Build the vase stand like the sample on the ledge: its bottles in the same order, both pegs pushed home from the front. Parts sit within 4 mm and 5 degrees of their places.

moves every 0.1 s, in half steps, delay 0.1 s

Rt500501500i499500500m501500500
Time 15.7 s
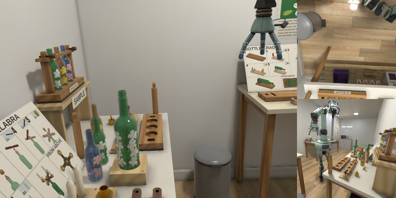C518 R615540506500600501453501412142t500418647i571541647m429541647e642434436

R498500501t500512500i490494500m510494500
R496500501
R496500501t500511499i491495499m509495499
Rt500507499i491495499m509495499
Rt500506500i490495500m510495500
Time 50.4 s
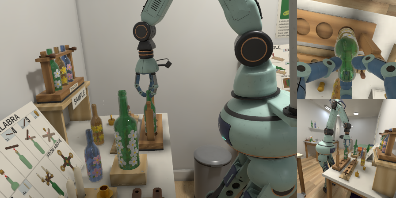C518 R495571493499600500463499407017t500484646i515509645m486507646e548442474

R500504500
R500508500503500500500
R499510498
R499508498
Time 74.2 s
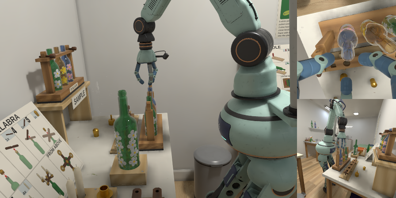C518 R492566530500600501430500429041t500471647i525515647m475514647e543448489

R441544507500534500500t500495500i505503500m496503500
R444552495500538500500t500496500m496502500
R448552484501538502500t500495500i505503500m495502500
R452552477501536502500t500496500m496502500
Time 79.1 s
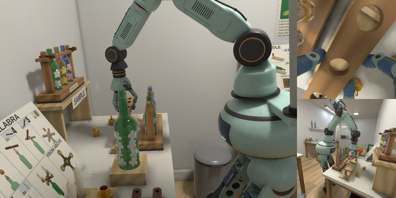C518 R467587517506600500400506503051t500459647i524518645m477518645e521466490

R554410486500502487500
R565416485500500487500i496492498
R574428483500500487500i495493498m505492498
R576440481500500487500
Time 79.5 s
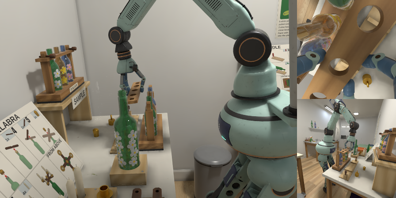C518 R480569514514599500401514504051t500459647i523518645m477518645e533453485

R565468485
R548496489499502496500
R526516494499502496500
R510524497
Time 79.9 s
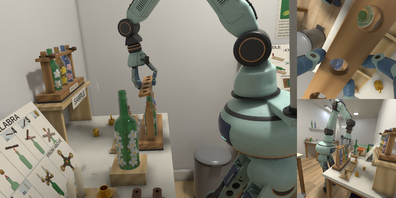C518 R491566511518598500402518505050t500459647i523518645m477518645e539449482

R502516499
R500504500
hold
hold
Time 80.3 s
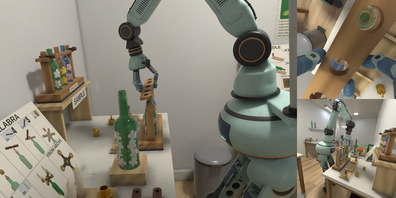C518 R492568511519598500402519504050t500459647i523518645m477518645e538449483

R500502500500498500500i497492498
R502508499
R503510497500496500500
R502510499
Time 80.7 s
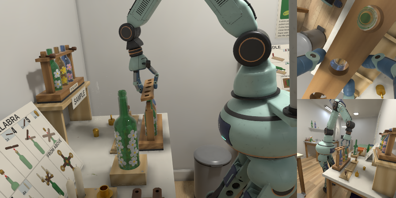C518 R492570510519598500402519503050t500459647i523518645m477518645e537450483

R500510500
R500510500
R500510500
R502508499
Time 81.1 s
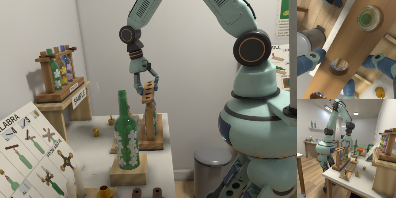C518 R492572510519598500402519502050t500459647i523518645m477518645e536451483

hold
R503502500
hold
R503502500501500502500
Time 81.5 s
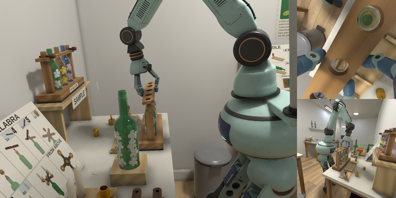C518 R492573510519598500402519502050t500459647i523518645m477518645e536451483

R503502500501500504500
R503502500501500510500
R501502502500500513500
R502504499500500513500
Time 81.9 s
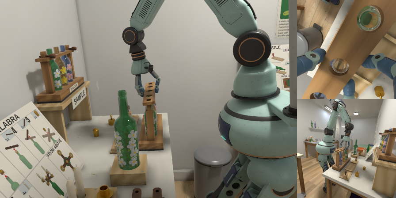C518 R493574511512599501401512502050t500459647i523518645m477518645e538449483

R502508499500500513500
R502508499500500513500
R501508502500500513500
R501508502
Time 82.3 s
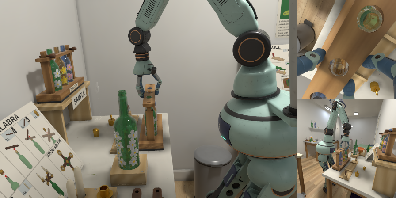C518 R493576510503600501400503502050t500459647i523518645m477518645e541448483

R500510500
R499512498
R500510500
R500510500
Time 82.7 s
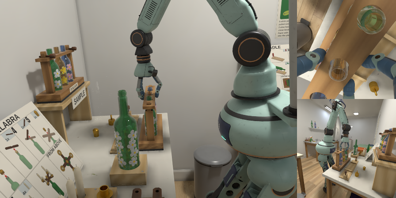C518 R493578510502600501400502502050t500459647i523518645m477518645e540449483

R500510500
R500510500
R500508500
R500508500
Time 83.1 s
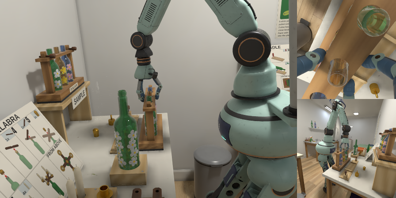C518 R493580510502600501400502502050t500459647i523518645m477518645e538450484

R502506499i497491498m504491497
hold
R500500500
Ri496493498m505493498
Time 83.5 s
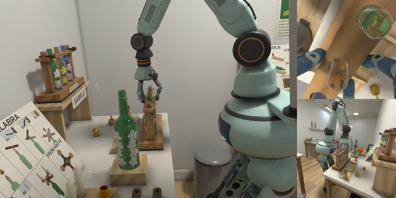C518 R493581510502600501400502502050t500459647i523518645m477518645e538450484

hold
Rt500512497i496494498m504494498
Rt500505499i499497499m501497499
Rt500499500i501500500m499500500
Rt500497500i503501500m497501500
Rt500495500i505502500m495502500
Rt500491500i516506501m485506501
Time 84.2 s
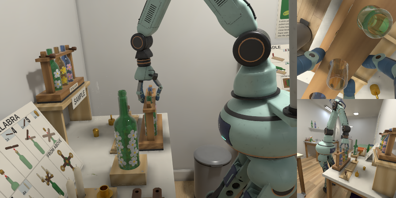C518 R493581510502600501400502502054t500456647i524519645m476519645e538450484

Rt500493499i515505501m485505501
Rt500500499i511503501m489503501
Ri505500500
Rt500504500m498499500
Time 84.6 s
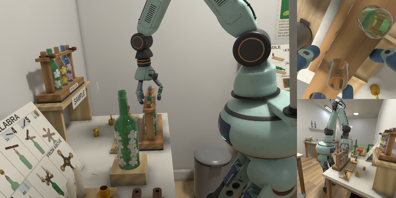C518 R493581510502600501400502502077t500451646i539524646m462524646e538450484

hold
hold
hold
R500488500
R500470500
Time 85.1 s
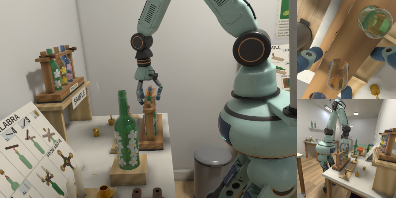C518 R493580510502600501400502502076t500454647i540523646m461523646e538450484

R500444500
R498424504
R490424519500504500500t500504500i495497500m505497500
R478438539500508500500t500505500i496498500m504498500
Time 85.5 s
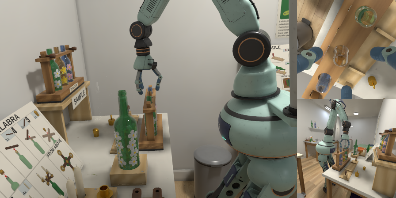C518 R492565512502600501400501504074t500454647i539523646m461522646e546444481

R463466565500514500500t500505500i496497500m504498500
R451492585498520501500i497498500m503498500
R448520590500522503500t500506499i492495499m508495499
R451540591501524502500t500505500i496498500m504498500
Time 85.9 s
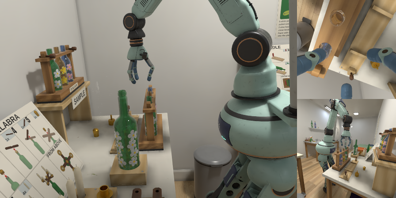C518 R482562529501600500401501517062t500460646i534520646m466519646e540450489

R455552584501526502500t500505500i496498500m504498500
R457558580503526503500t500504501i497498501m503498501
R457564577503524503500t500504500i496498500
R459570573503524503500t500505500i496498500m504498500
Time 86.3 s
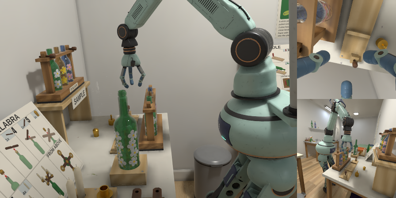C518 R473575547500600500407500536051t500466647i529517647m471517647e529464502

R462574570503524503500t500505500i496497500m504497500
R466578565503524503500t500502499i497498499m503498499
R471582553503518503500t500506499i493496498m508496498
R478580539501510502500t500505500i496498500m504498500
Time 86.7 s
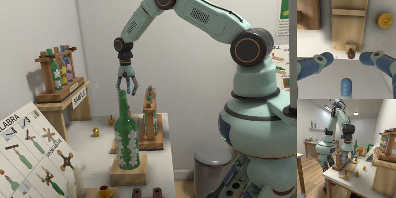C518 R465591561499600501414499551041t500471646i525514646m476514646e521482513

R488562520501504502500t500503501
R497538505501502502500t500500501m501500500
R499518498t500504498i494497498m506496498
R499506498t500501500i499500500m500500501
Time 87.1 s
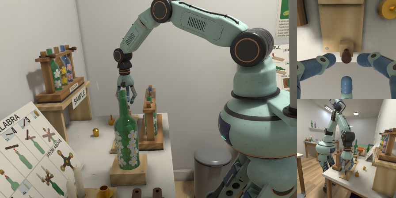C518 R464600564499600501415499553033t500475646i521512646m479512646e518490516

Rm499500501
hold
hold
R500506500
R501514502
